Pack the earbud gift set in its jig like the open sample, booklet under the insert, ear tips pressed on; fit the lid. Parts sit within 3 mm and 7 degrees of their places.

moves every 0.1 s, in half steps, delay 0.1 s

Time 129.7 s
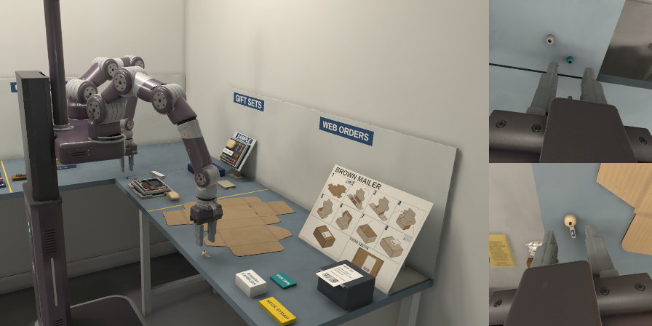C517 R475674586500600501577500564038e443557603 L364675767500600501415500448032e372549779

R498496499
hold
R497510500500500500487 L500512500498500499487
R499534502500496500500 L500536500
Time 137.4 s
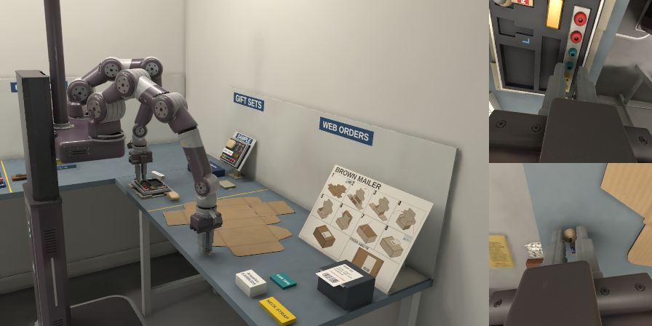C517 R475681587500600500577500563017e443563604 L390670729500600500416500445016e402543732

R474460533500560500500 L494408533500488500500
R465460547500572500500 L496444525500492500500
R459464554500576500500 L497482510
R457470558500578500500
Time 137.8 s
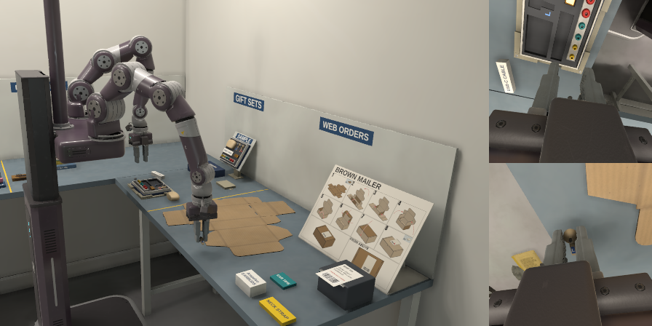C517 R470673593500600500596500528017e441554607 L390652734500600500421500439030e391524736

R456474559500580500500
R453478559502580501500
R451482561503580500500
R450486563501580498500
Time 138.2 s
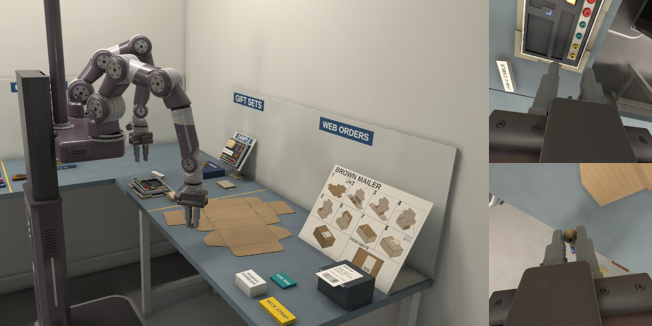C517 R461668605500600499595500469017e438545615 L390652735500600500421500439030e391524735

R450488563500580500500 L497498500
R453490562502580501500
R453492562502580501500
R453494562500580500500
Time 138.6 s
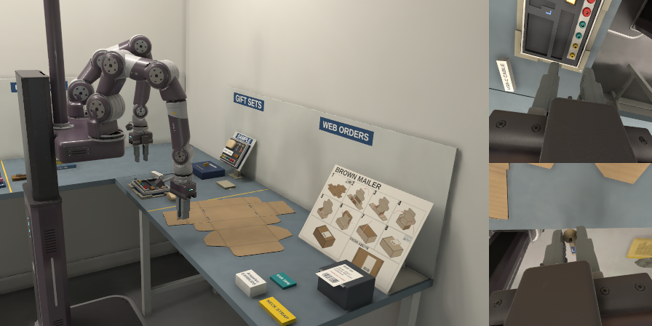C517 R451665619500600499561499421017e434540623 L390652735500600500421500439030e391524735

R452496564500578500500
R449500564501580498500
R450504563501580498500e468504544 Le500498500
R454508558500576500500e465510544 Le502500501
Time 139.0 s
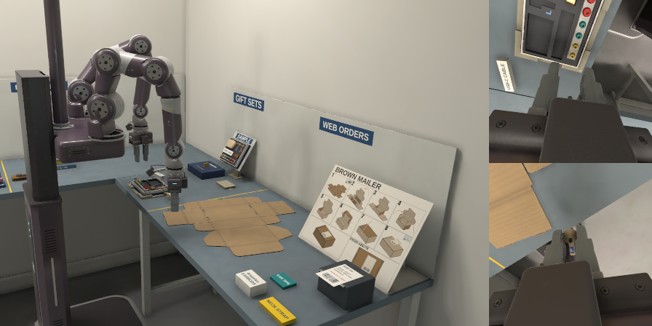C517 R441664632500600499506499400017e428538633 L390652735500600500421500439030e391524735

R458512553502566501500e476512540
R470512540503548500500e502508530
R480510525502532501500e518506522
R491504511500516500500e508504512
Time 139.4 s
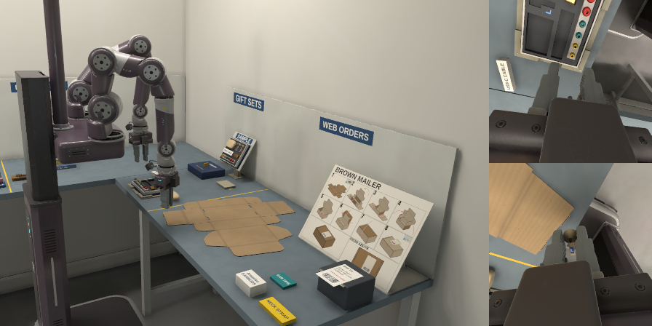C517 R433667642500600500459500409017e424540641 L390652735500600500421500439030e391524735

Re498502503
hold
hold
hold
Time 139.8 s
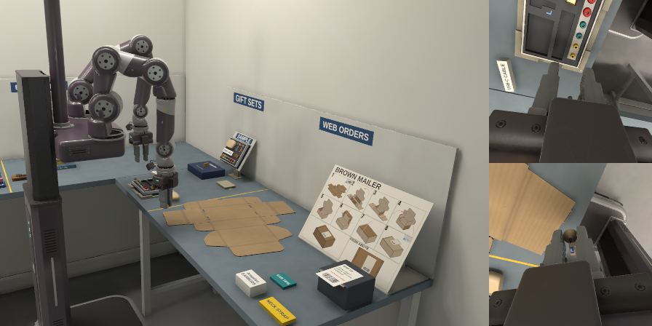C517 R432667644500600500453500412017e425541643 L390652735500600500421500439030e392524736

B500500505
B500500513
B500500523
B500500532
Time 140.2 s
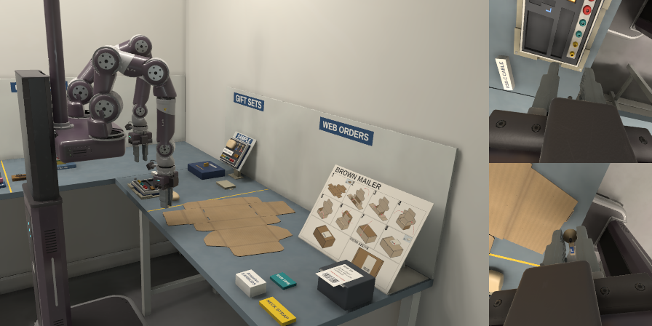C517 R432667645500600500454500411017e425541644 L389652735500600500422500437030e391524736

B500500541
B500500548
B500500555
B501500562
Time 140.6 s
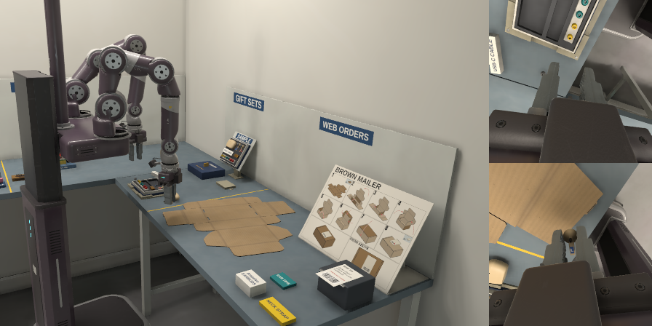C517 R434667656500600500465500406017e428541654 L381652740500600500430500429030e383524741

B501499569
B500499574
B500500577
B500500579
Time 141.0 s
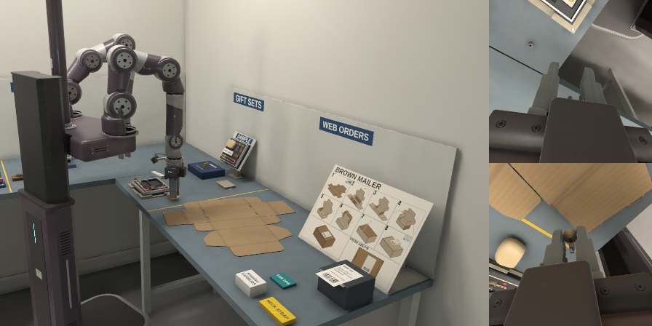C517 R436667674500600500485500401017e430541671 L366652746500600500446500416030e367524747

B500500581
B500500582
B501500582
B501500580
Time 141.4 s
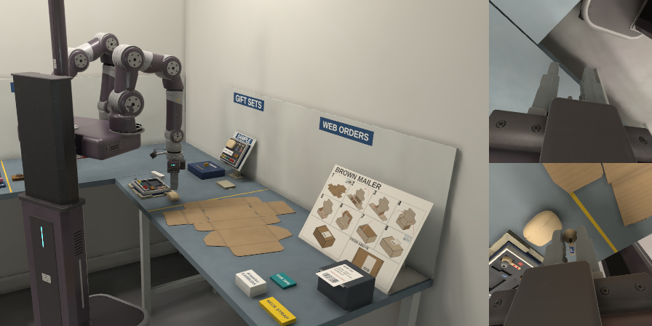C517 R432667696500600500509500400017e427541691 L347652749500600500468500405030e348524751

B500500577
B500499572
B500499567
B500500562
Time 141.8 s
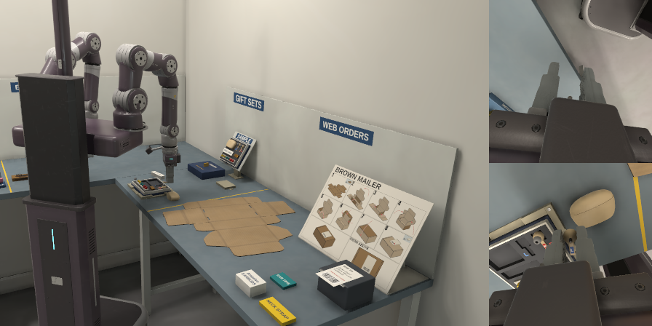C517 R423667715500600500532500405017e420541710 L329652747500600500490500400030e329524749

B500500555
B501500547
B501500538
B500500530
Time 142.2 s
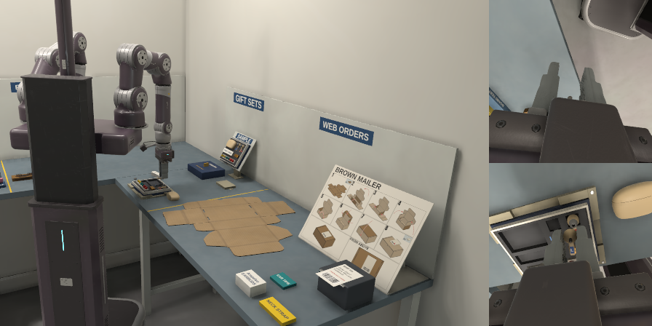C517 R415667728500600500547500412017e412541722 L316652743500600500507500400030e316524745

B500500521
B500500511
hold
hold
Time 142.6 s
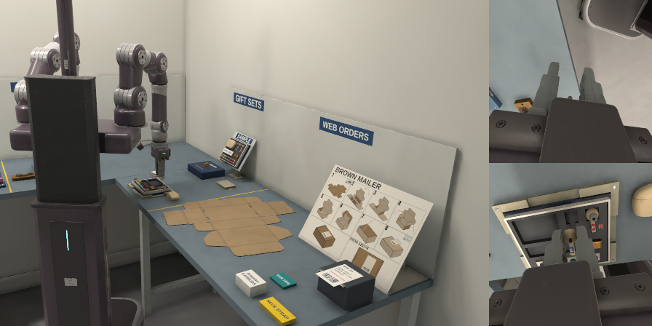C517 R411667732500600500553500415017e408540726 L311652741500600500514500401030e311524743

hold
hold
hold
R500528497507494491500e505526542 Le498500499
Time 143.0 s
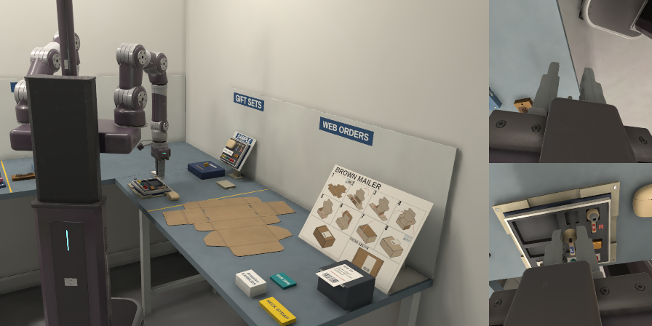C517 R411667732500600500553500415017e408541726 L311652741500600500514500401030e311524743

R502556497512488482500e499558563
R504550498511488483500e491556537 Le500500497
R502528497
R498512496
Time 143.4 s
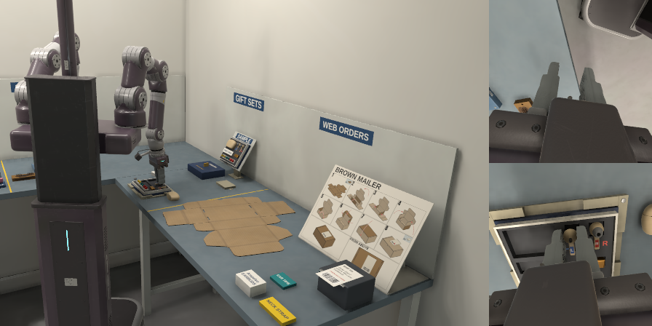C517 R412676732510599506559499419017e408549734 L311652742500600500514500401030e311524743

R497504495
R497504498494500508500
R498508499488500518500
R504506498489500517500
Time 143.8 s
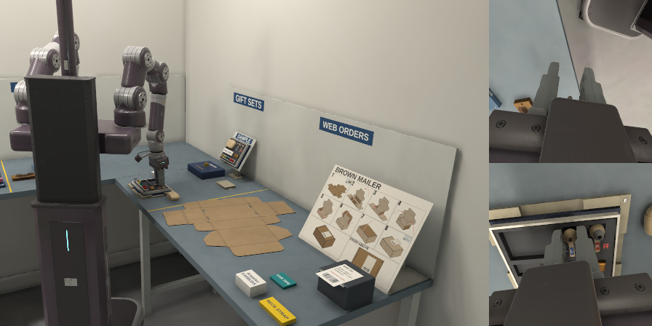C517 R411678732506600504559500419017e409551735 L311652741500600500514500401030e311524743

hold
R500500497499500502500
hold
hold
R498500496500496500500
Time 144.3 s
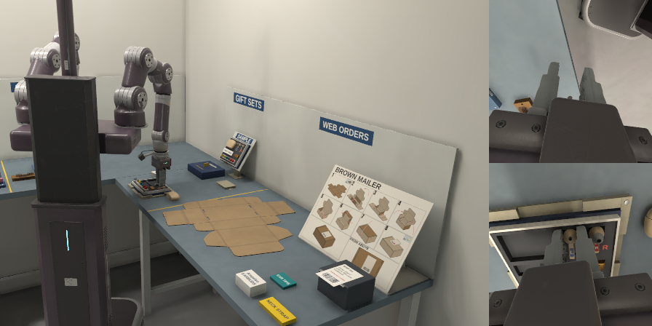C517 R411679732500600500559500419017e412551734 L311652741500600500514500401030e311524743

R498498496500492500500
R498500496
R500500497500498500510
R500500497500500500504
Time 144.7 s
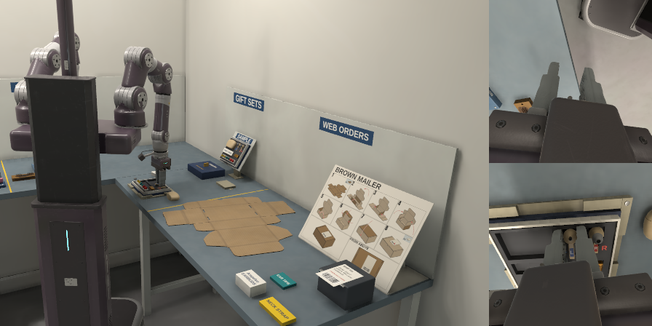C517 R411679732500600500562500421017e412551734 L311652741500600500514500401030e311524743

hold
hold
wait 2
R498488499
R498476499
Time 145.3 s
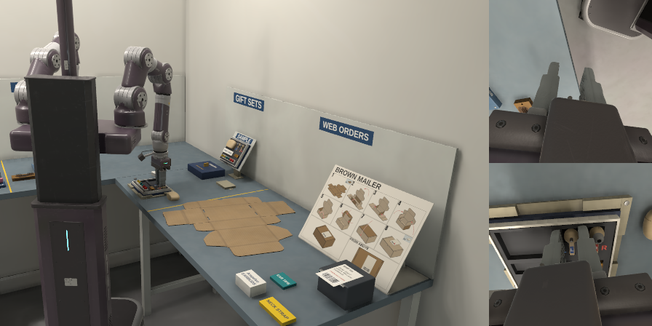C517 R411679732500600500562500421021e412552734 L311652741500600500514500401030e311524743

R495470503500502500500
R486470512500504500500
R462470531500506500500
R440470552500510500511e436472526
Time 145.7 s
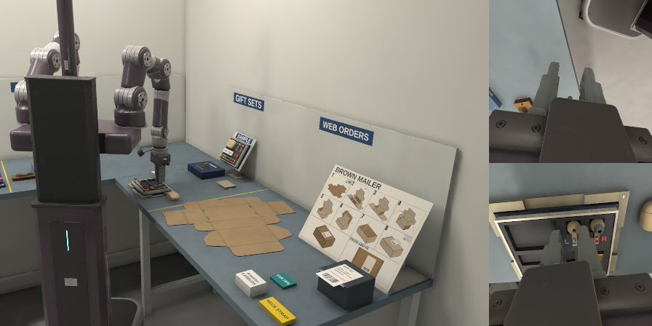C517 R410673733500600500561500420021e410546733 L311652741500600500514500401030e311524743

R425478565500512500500e427480550 Le499500504
R416490574500510500500e423494549
R412502576500508500500e424510524 Le500498497
R416508574e431522509 Le501500498
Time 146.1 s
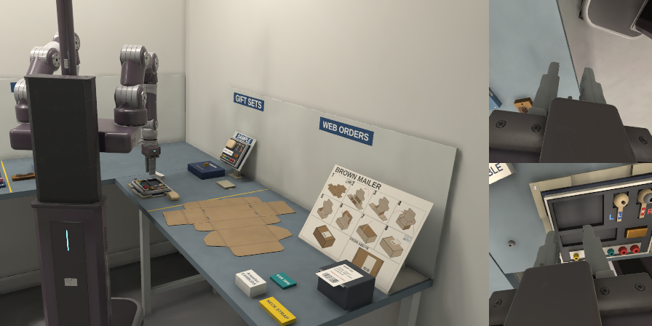C517 R395669747500600500555500416032e395542741 L311652741500600500514500401030e311524743

R421516570501502498500
R427522562
R445522546
R468518528
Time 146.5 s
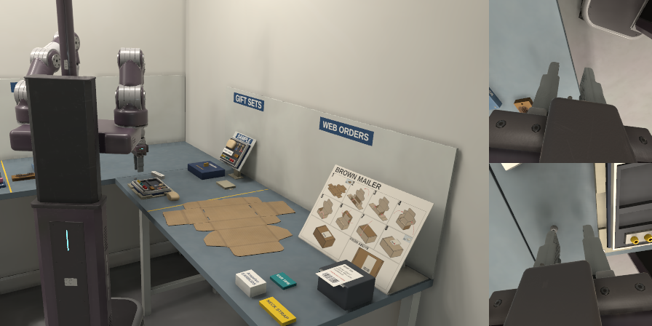C517 R378672762501600499553499415032e381548744 L311652741500600500514500401030e311524743

R487510510
hold
hold
hold
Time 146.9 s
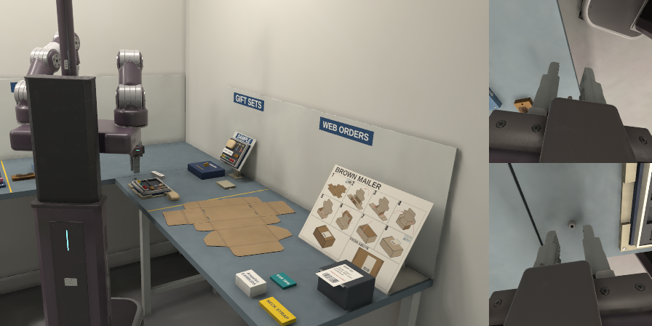C517 R374675766501600500553499415032e379551746 L311652741500600500514500401030e311524743

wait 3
R501500498
hold
R500498500
hold
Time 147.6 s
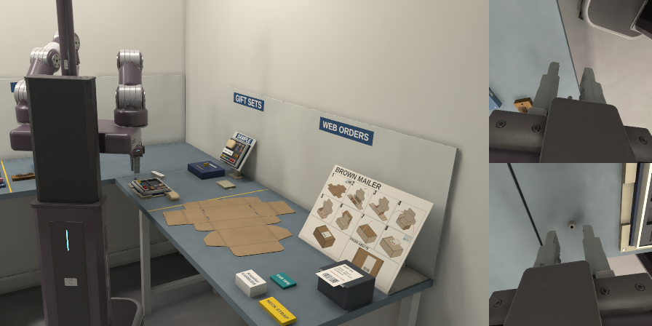C517 R374675766500600500553500415032e379551746 L311652741500600500514500401030e311524743

hold
R499522494500500500488
R501544493
R499542494
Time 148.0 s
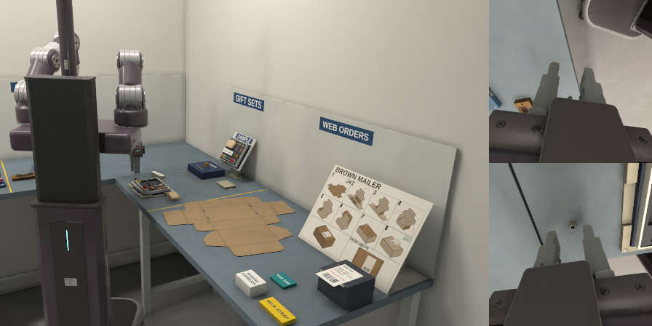C517 R374677766500600500552500415022e379553746 L311652741500600500514500401030e311524743

R498526499502500501500
R498514499
R501506498
hold
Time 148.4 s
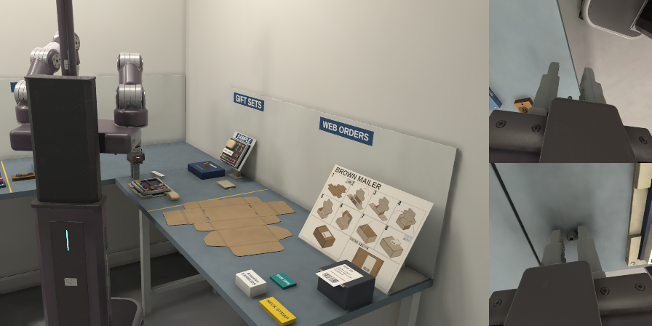C517 R374684765500600500552500415020e378559748 L311652741500600500514500401030e311524743

R500500497
hold
hold
R501498498500500500487
hold
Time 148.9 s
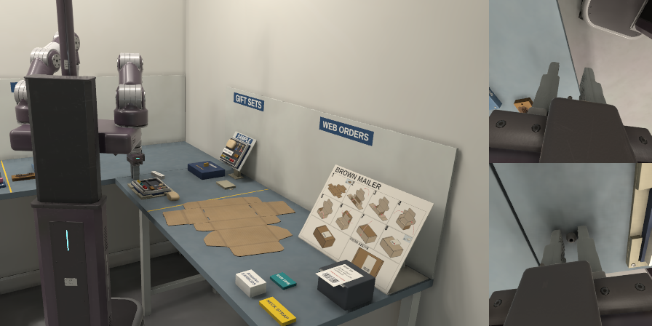C517 R374684765500600500553500415020e378560748 L311652741500600500514500401030e311524743

hold
R498498499
R498496499
R500486497500500500497
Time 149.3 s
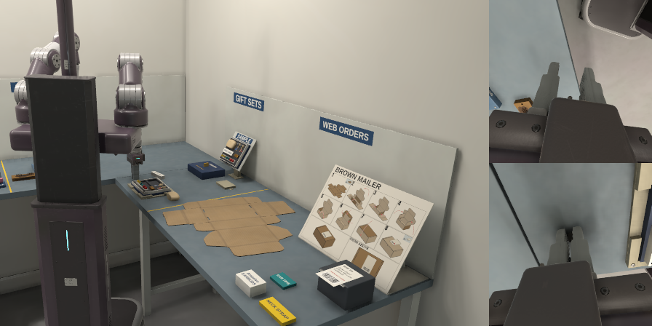C517 R374684765500600500553500415008e378560748 L311652741500600500514500401030e311524743

R502476497500500500505
R504470495
R512468489
R532456472
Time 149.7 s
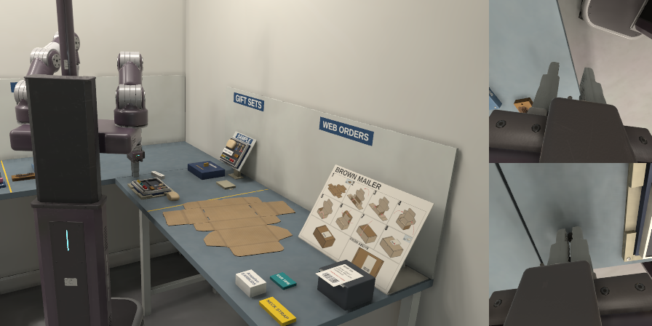C517 R375680765500600500553500415007e379555747 L311652741500600500514500401030e311524743

R554448451
R572452435
R585464425e566462453 Le502500501
R591478421e571478434 Le503500502
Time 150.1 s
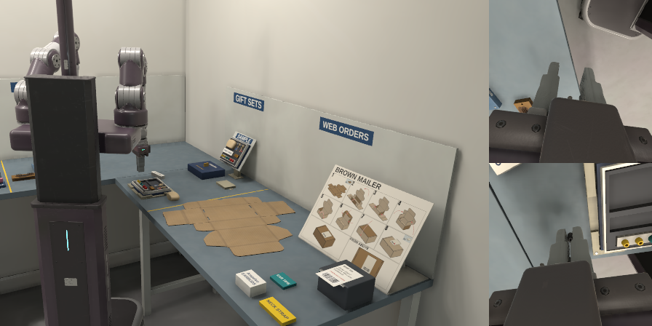C517 R385670756500600501553501415008e387545742 L311652741500600500514500401030e311524743

R590488419e571490434
R587500423
R576510433e573508479
R553516453e559514493 Le501500506
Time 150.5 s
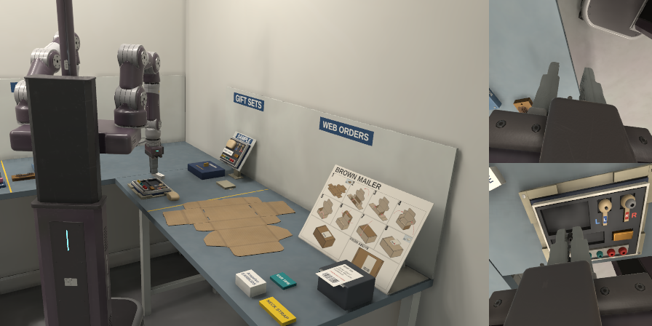C517 R404668739500600501553501415008e402541731 L311652741500600500514500401030e311524743

R533514475e537514496 Le499500502
R516508487
R503502492500500500500
hold
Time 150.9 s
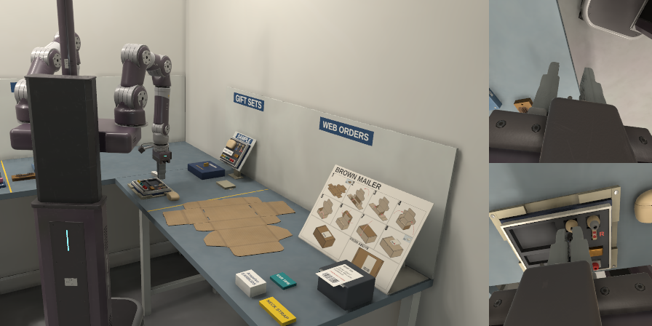C517 R412671732500600500553500415008e412544731 L311652741500600500514500401030e311524744

hold
R498512499
R497524498500500500490
R498522499
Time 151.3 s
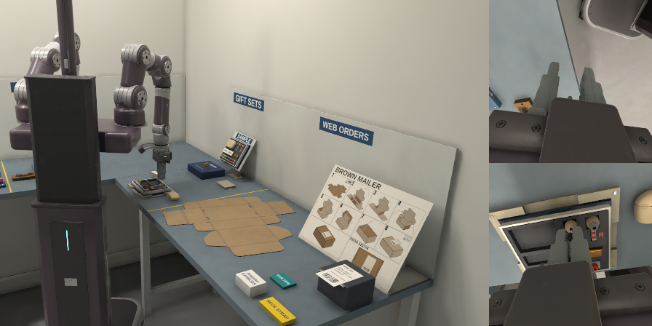C517 R412672732500600500553500415008e412545731 L311652741500600500514500401030e311524744

R498514499
R498518499
R498524499
R498520499
